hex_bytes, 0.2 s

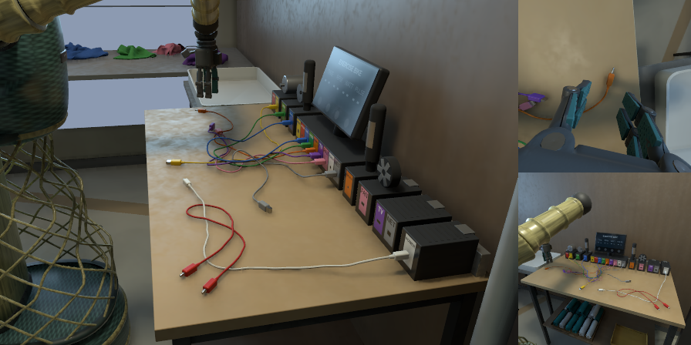R -169 438 1576, 0 100 0, 24 0 97, 55. Base. Camera 523, 1 43 90, 100 -2 0

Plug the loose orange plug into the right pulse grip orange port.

8798438C27F380477A816800800800
